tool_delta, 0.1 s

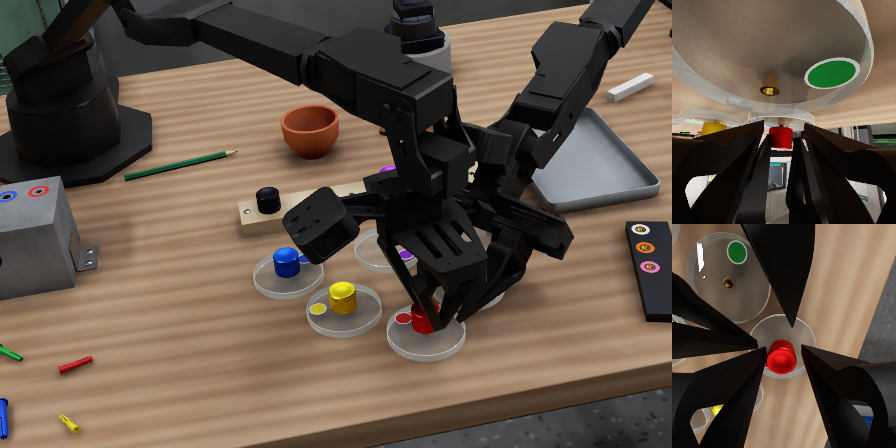R 36 506 580, 0 100 0, 36 0 -93, 32. L 54 515 600, -53 57 -62, 76 0 -65, 36. Camera 1258, -5 57 82, 100 9 0

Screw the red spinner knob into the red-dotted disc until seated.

R500500500500500452500 L500500500
